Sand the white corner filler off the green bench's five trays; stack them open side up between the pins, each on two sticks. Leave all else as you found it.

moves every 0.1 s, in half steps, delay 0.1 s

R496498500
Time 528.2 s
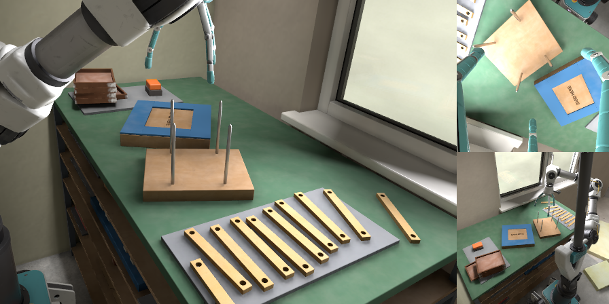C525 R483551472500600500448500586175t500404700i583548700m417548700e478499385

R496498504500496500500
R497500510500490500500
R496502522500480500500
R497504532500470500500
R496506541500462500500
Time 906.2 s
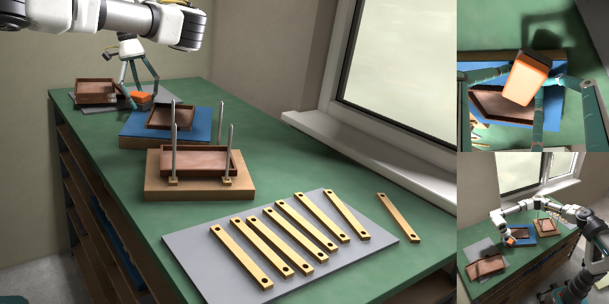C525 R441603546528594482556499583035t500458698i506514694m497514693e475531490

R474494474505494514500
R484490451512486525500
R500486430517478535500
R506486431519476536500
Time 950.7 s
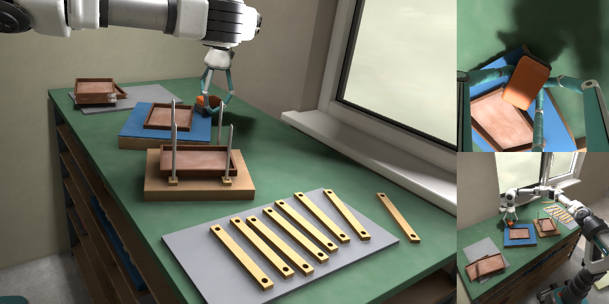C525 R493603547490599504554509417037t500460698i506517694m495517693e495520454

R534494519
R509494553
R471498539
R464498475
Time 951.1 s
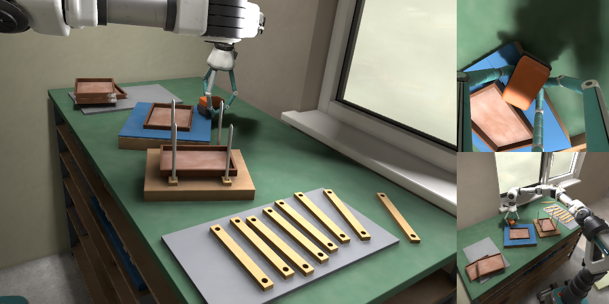C525 R496603546490599504554509417037t500460698i506517694m495517693e496519454

R482496429
R519496460502500500500
R534494519
R511494553
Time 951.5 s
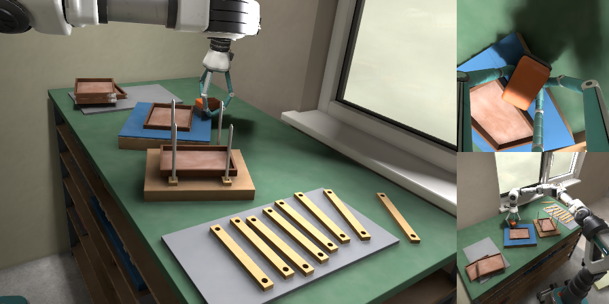C525 R493603541490599505554509416037t500460698i506517694m495517693e497515449

R471498539
R464498475
R482496429
R518494458
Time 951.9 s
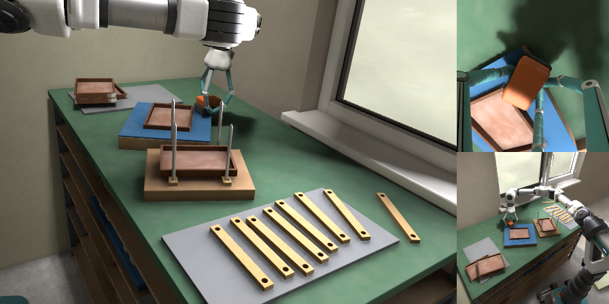C525 R493603547490599505554510417037t500460698i506517694m495517693e496520454

R534494519
R511494553e485548558
R471500539
R464496477
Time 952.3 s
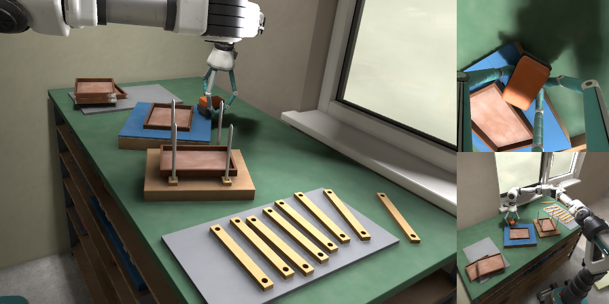C525 R496603546490599505554510417037t500460698i506517694m495517693e496519453

R482496429
R518496458
R534494519
R511494553
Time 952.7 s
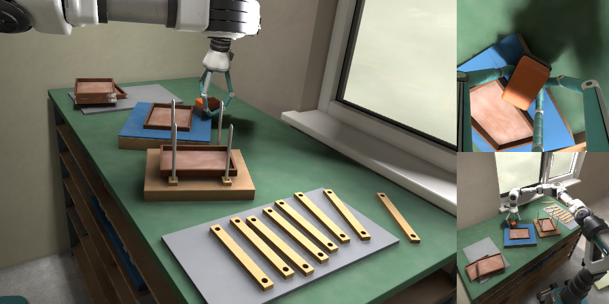C525 R493603541490599505554510417037t500460698i506517694m495517693e497515449

R472498541
R462498475
R479496428
R513494445
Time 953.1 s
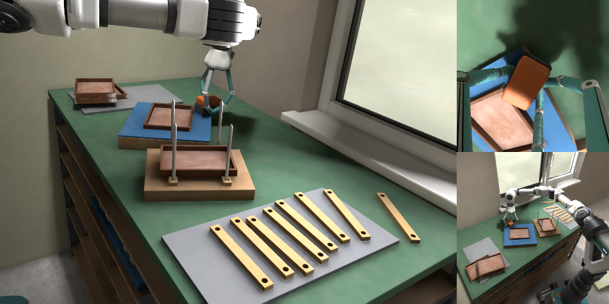C525 R493603547490599505554509417037t500460698i506517694m495517693e496519454

R527494492
R512494527
R484498526
R469498489
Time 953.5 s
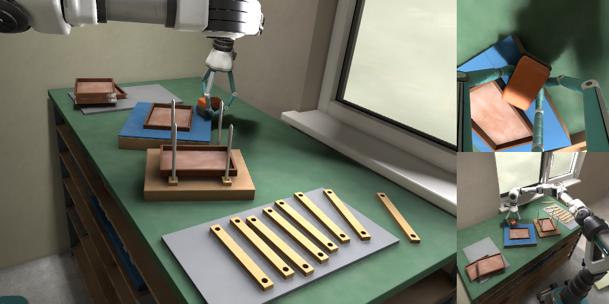C525 R495603543490599505554510417037t500460698i506517694m495517693e497516450

R478496460
R508496475500500500500
R527496508
R513494529
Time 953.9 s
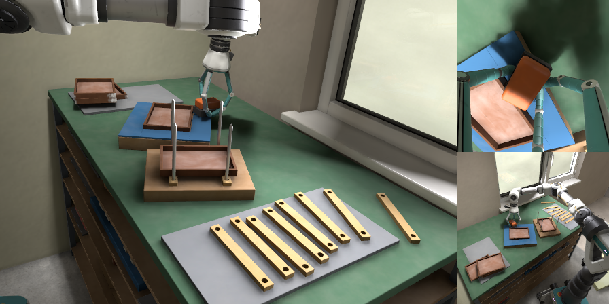C525 R493603540490599505554509416037t500460698i506517694m495517693e497514448

R486496523
R469496487
R480498458500502498500
R529496463498512500500
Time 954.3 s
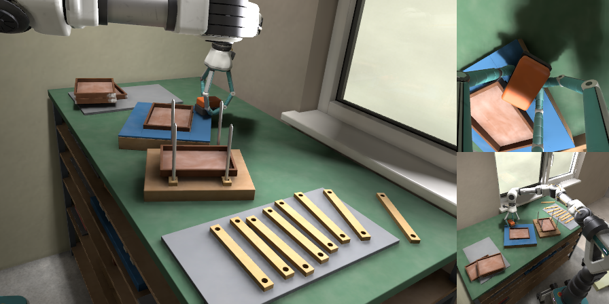C525 R493603544489599505554510417037t500460698i506517694m495517693e496517451

R567494486496522502500
R571494504496522502500
R543496506
hold
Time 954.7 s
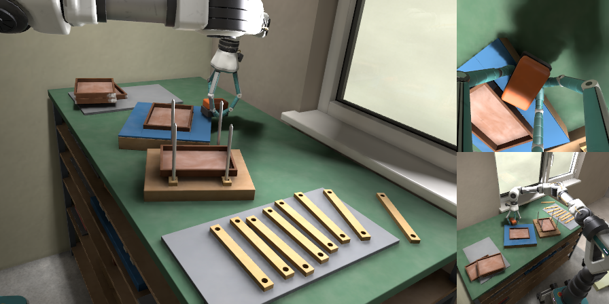C525 R500603540489599504546508412037t500460698i506517694m495517693e497515449

R502494498
hold
hold
R480498524502488500500
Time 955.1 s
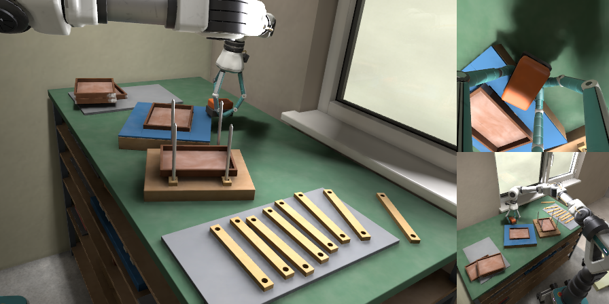C525 R503603541489599504544508411037t500460698i506517694m495517693e497516450

R462498546504476500500
R436498550504478500500
R428496529502486498500
R445496471
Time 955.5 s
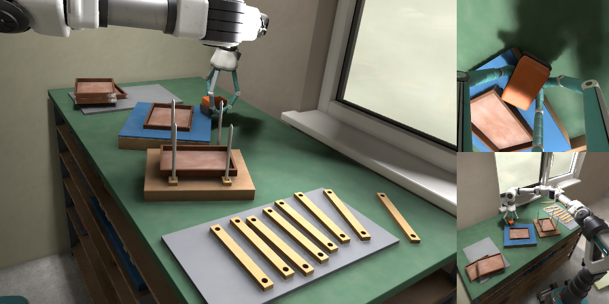C525 R496603547489599504553509416037t500460698i506517694m495517693e495520454

R478496430
R517496460
R534494519
R509494553
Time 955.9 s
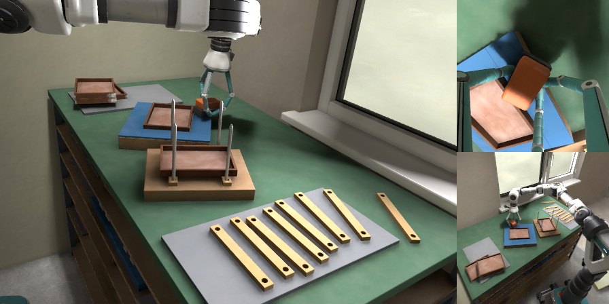C525 R494603541490599504554509416037t500460698i506517694m495517693e497515449

R471498539
R464498475
R484496429
R517496460
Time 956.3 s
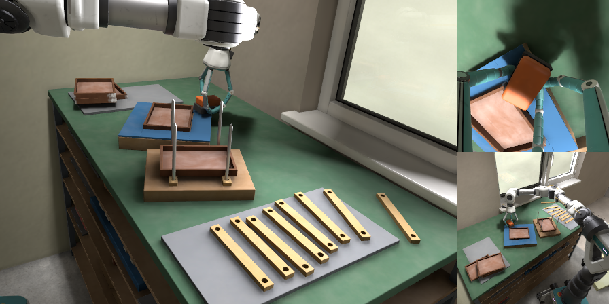C525 R493603546490599504554509416037t500461698i506517694m495517693e495520454

R532494519
R509494553
R473498539
R464498475
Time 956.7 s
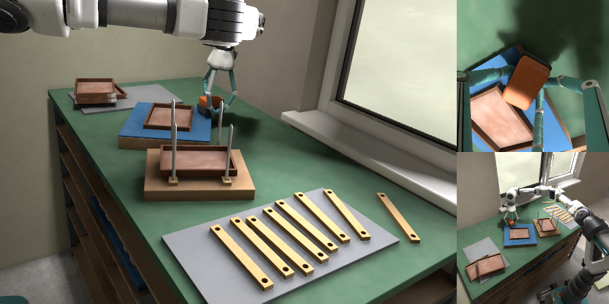C525 R495603547489599504554509417037t500460698i506517694m495517693e495520454

R482496429
R516496458
R532494519
R509494553e485546552
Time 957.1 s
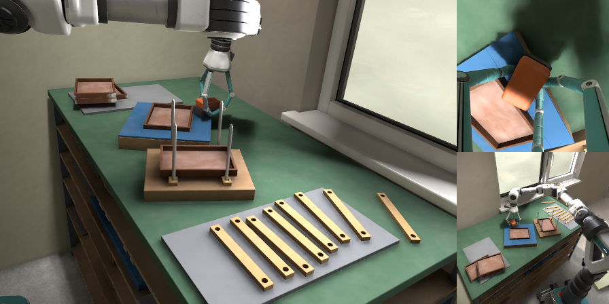C525 R494603541490599504554509416037t500460698i506517694m495517693e497515449

R473498539e487532539
R464496477
R485496427502502500500
R532496435500512500500
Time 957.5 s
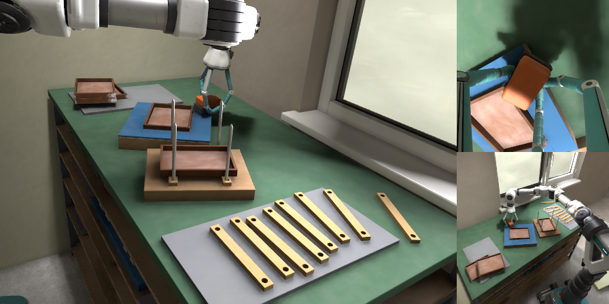C525 R493603546490599504554509416037t500461698i506517694m495517693e495520454

R566494470498520502500
R566492502498520502500
hold
R516496501
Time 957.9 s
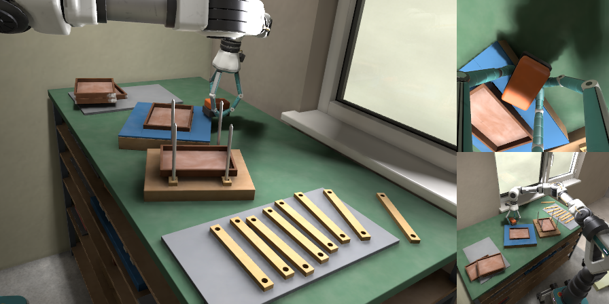C525 R501603541489599504546509412037t500460698i506517694m495517693e497515449

hold
R500496498500500498500
R498496498
hold
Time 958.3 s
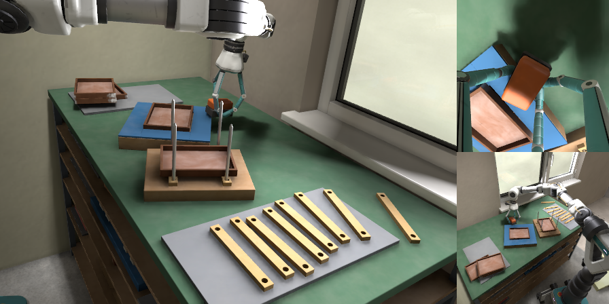C525 R502603541489599504545509411037t500460698i506517694m495517693e497516449

hold
R480496524500490500500
R460498548502480500500
R441498554502480500500
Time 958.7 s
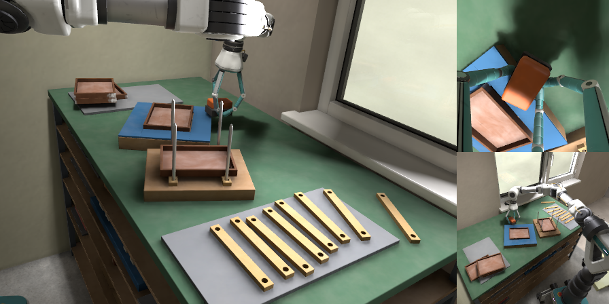C525 R501602543489599504547509412037t500461698i506517694m495517693e497516450

R437496534
R451496488
R474496458
R510498475
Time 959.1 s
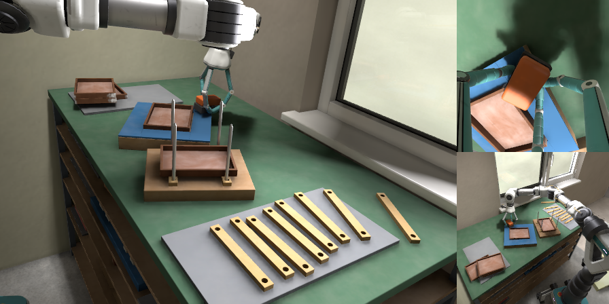C525 R493603547490599504553509416037t500461698i506517694m495517693e495521455

R527496508500498502500
R513494529
R484496524
R469496487
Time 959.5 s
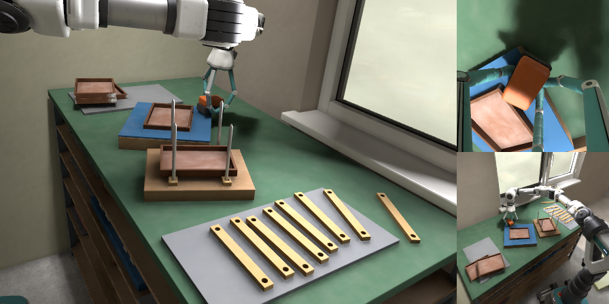C525 R495603548489599504554509416037t500460698i506517694m495517693e495520455

R478498458
R508496473
R525494508
R513494531
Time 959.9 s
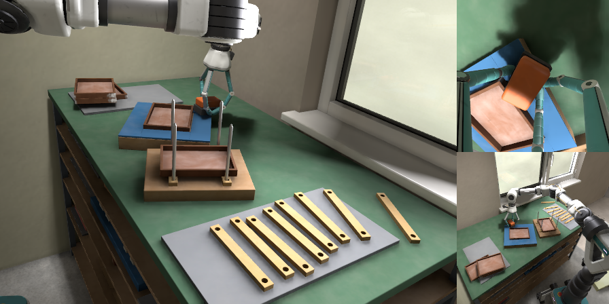C525 R493603545489599504554509416037t500460698i506517694m495517693e496518452

R488496525
R471498493
R479498464500502500500
R528496451500512500500
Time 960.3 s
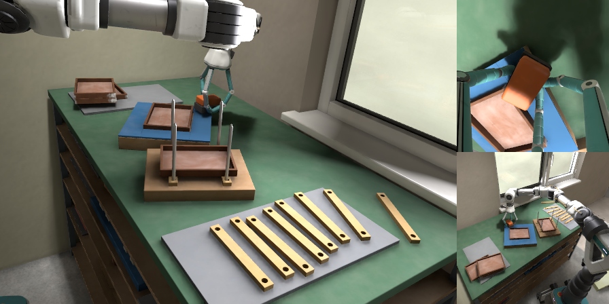C525 R493603548489599504554509416037t500461698i506517694m495517693e495521456

R566494458498520500500
R572492471498520500500
hold
R517496492
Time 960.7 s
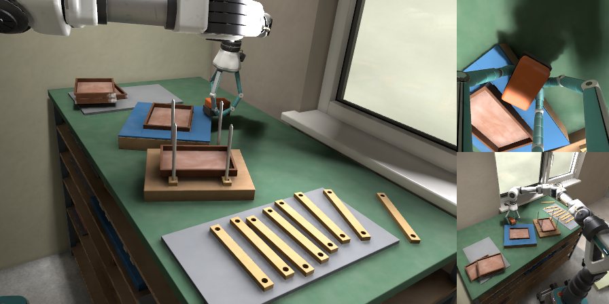C525 R501603542489599504546509412037t500460698i506517694m495517693e496517451

hold
hold
hold
hold
R486484505500496498500
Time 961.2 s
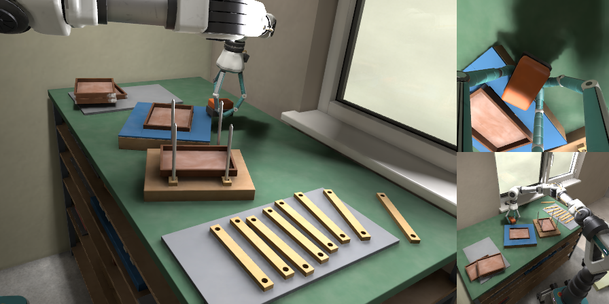C525 R503603541489599504545508411037t500460698i506517694m495517693e497516450

R475474512500488498500
R454466526500480498500
R437466536500470496500
R422472547500464496500
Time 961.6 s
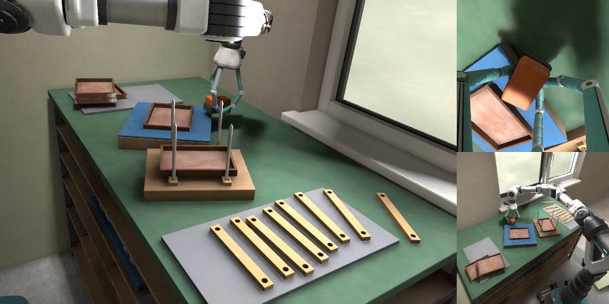C525 R500600543490599503550508414037t500460698i506517694m495517693e496518452

R413480556500460496500
R409488558498458496500
R407492561497456494500
R407496559497456494500
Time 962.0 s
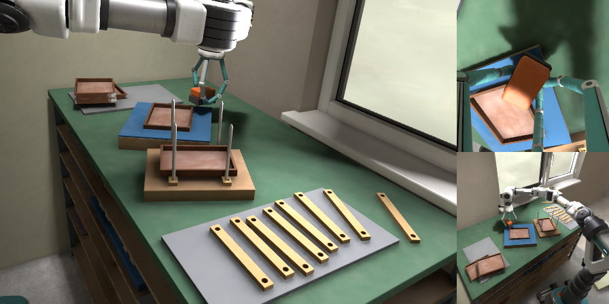C525 R487597552491600501567506426037t500460698i506517694m495517693e493524461

R409500554499456494500
R415508542500460496500
R422516527500464496500
R439522510500472498500
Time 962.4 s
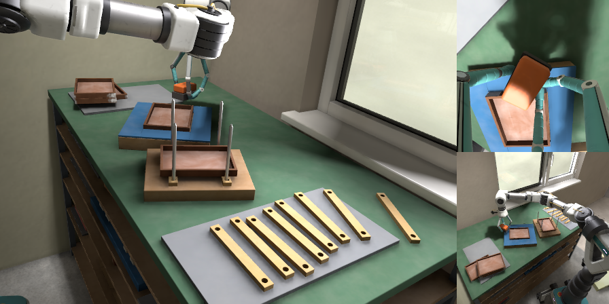C525 R472597561495600497583503445037t500460698i506517694m495517693e486530474

R455524496500478498500m509479494
R477516492
R489508493
hold
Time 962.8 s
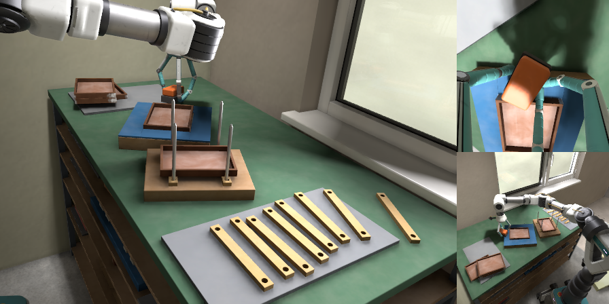C525 R464602562497600496590502457037t500460698i506517694m495517694e484533477

hold
hold
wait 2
R532496501500508500500
R565496504500516500500
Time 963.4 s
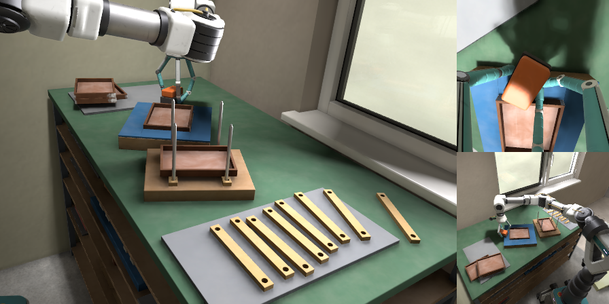C525 R464602562496600496591502458037t500460698i506517694m495517694e484533477

R593496508500522500500
R597496505498522500500
R575496487500516500500
R543496468
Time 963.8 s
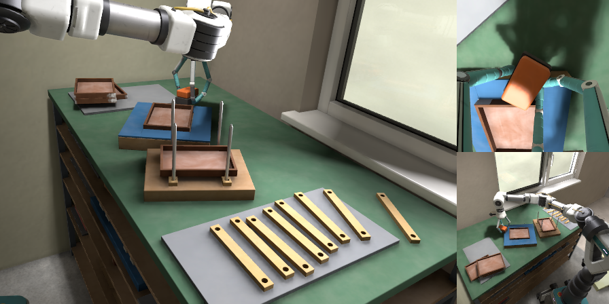C525 R478602563495600496585502448037t500460698i506517694m495517694e485532476

R497498464
R462498477
R474498504
R504496522498500500500i487482493m504480495
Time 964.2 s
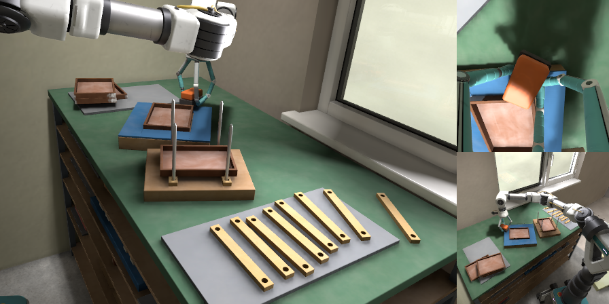C525 R479602560496600497584502446037t500460698i507516694m498517693e487531472

R525492510
R521494488m507479494
R490498473
R462498477
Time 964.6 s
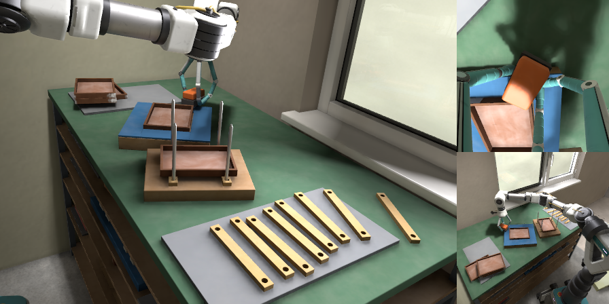C525 R482602561495600496584502445037t500460698i505517694m496517693e486531474

R474498504
R502496524i485481492m501478496
R525494512
R521494488i488482493m504477495
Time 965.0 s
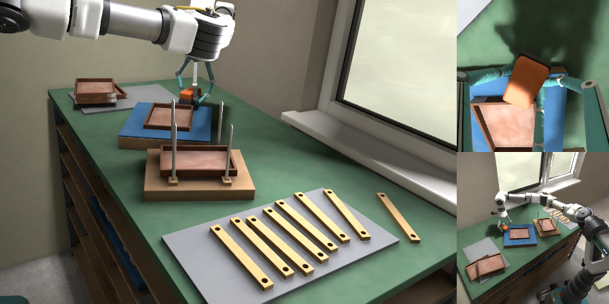C525 R480602562496600496584502445037t500460698i506517694m497517693e486531474

R490498473
R462498477
R474498506
R502496524i485482492m500476496
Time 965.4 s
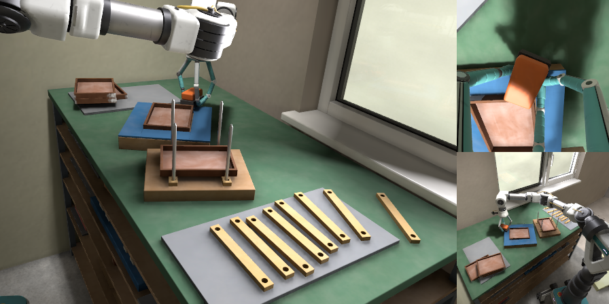C525 R479602560496600497584502446037t500460698i508516694m499517693e487531472

R527492512m503476495
R523494488i489482492m505476494
R490498473
R462498477
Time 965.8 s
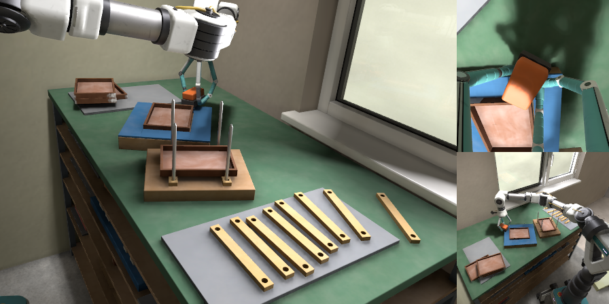C525 R482602561495600496584502445037t500460698i504517694m496517693e486531474

R474498506
R502496524i485482492m500475496
R527492514
R523494488i490482494m504475495
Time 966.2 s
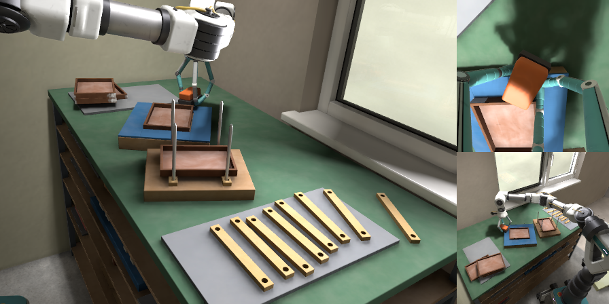C525 R480602562496600496584502445037t500460698i504516694m496517693e486532474

R490498473m506475494
R462498477
R474498506
R506496524
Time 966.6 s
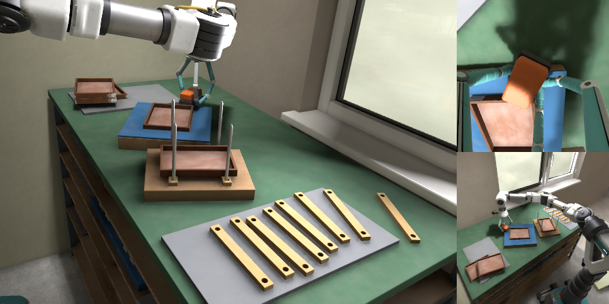C525 R479602560496600497584502446037t500460698i505516694m496517693e487531472

R527492512
R523494486
R490498473
R462498477
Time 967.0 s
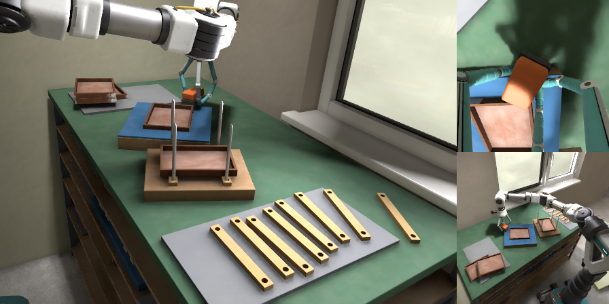C525 R482602561495600496584502445037t500460698i505516694m496517693e486531474

R474498506
R506496526i490482493m504474495
R527492514
R523494488
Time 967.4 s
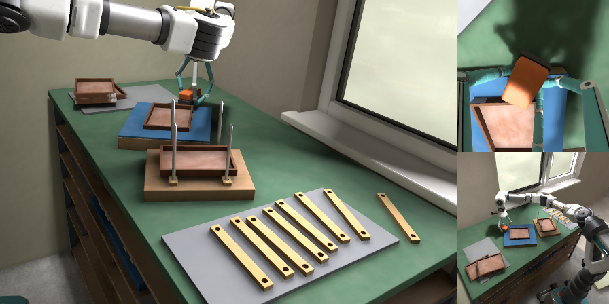C525 R480602562495600496584502445037t500460698i504516694m495517694e486532474

R489498471
R462498477
R474498506
R506496526
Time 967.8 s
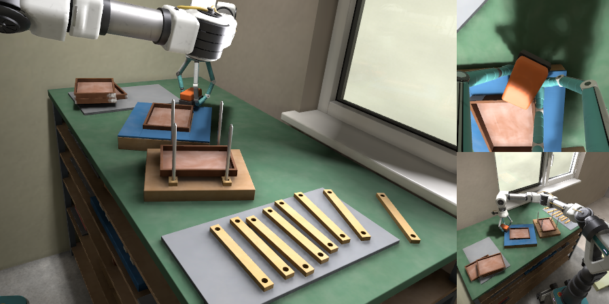C525 R479602559496600497584502446037t500460698i505516694m496517694e487531472

R527492514
R523494488i491481493m504473494
R489498471
R460500478
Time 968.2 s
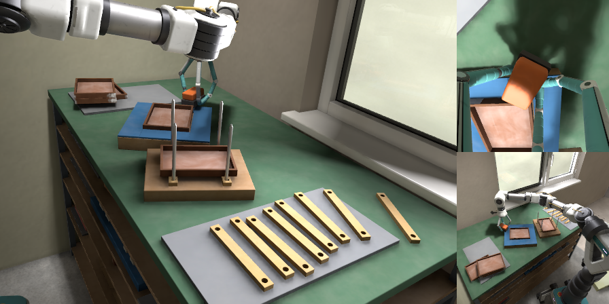C525 R482602561495600496584502445037t500460698i505516694m496517694e486531474

R455498508
R465496531
R462494529500492500500
R449494511502484500500
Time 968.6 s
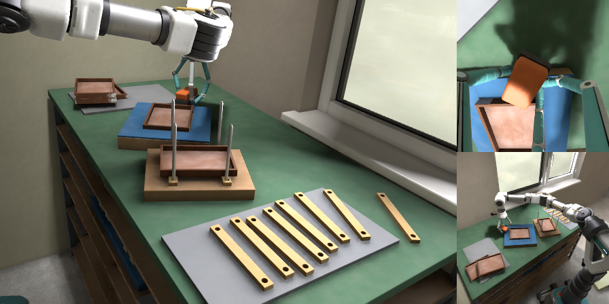C525 R476602562496600496584502446037t500460698i505516694m496517694e486532474

R433494492502478500500
R428492486502478500500
R447494489502484500500
R469496493
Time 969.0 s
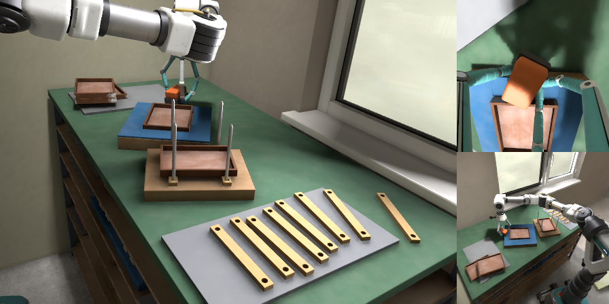C525 R466602562496600497590502455037t500460698i505516694m496517694e484533476

hold
Rm503472494
hold
hold
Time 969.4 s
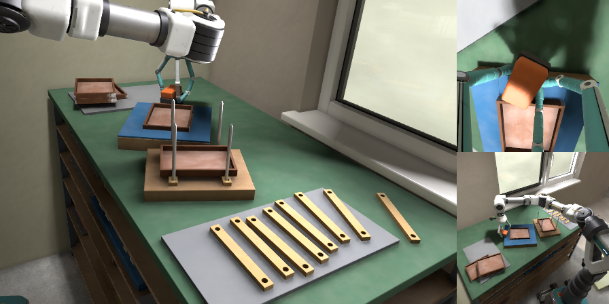C525 R464602562496600497591502458037t500460698i505516694m496516694e484533476

R534496501492510505500
R569496504487522507500
R597496507481530510500
R601496503481530510500
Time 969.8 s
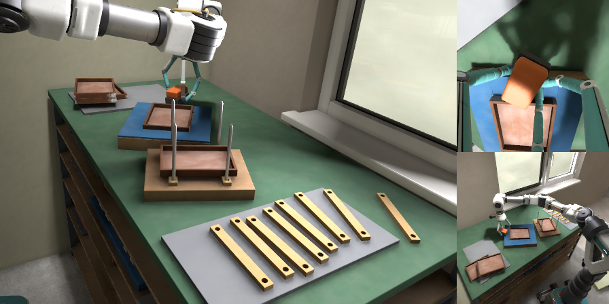C525 R470602562493599493587502451036t500459698i505516694m495516694e484533477

R577496485487522507500
R541496468
R495498464
R464502477
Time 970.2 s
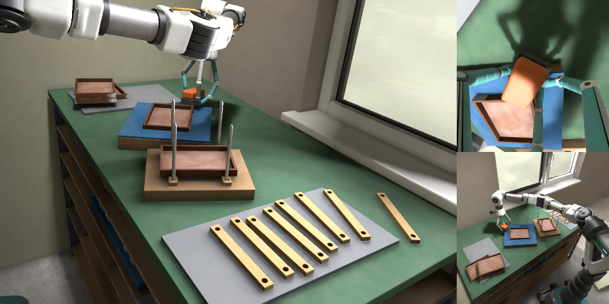C525 R482602560488598486581502441036t500459698i505516694m495516694e482533481

R474500502
R504494520i489483493m499473495
R525490508
R521492488i492483494m502472494
